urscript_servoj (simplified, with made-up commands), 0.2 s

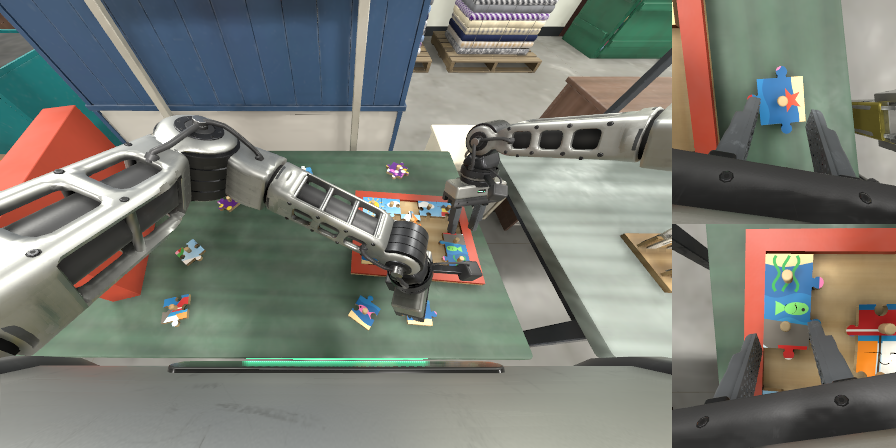R joints 88 44 -121 79 -75 80 -159, 406 -311 71, -40 -6 -91, -16 99 0, 44. L joints 75 -7 -112 98 -108 49 -1, 224 -172 65, -14 -38 -92, -93 35 0, 44. Torso joints 477. Base. Head 0 57. Camera 110 0 537, 55 0 -84, 0 -100 0
right: servoj([1.5421, 0.7712, -2.1199, 1.3832, -1.3019, 1.3944, -2.7751])
right: rq_move(152)
left: servoj([1.3048, -0.1159, -1.9536, 1.7103, -1.8902, 0.8604, -0.0094])
left: rq_move(152)
set_torso([0.477])
set_base([0.000, 0.000, 0.0000])
set_head([0.0007, 0.9935])

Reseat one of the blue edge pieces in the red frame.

left: servoj([1.3028, -0.1164, -1.9566, 1.7084, -1.8982, 0.8573, -0.0061])
set_base([0.000, 0.000, -0.0001])
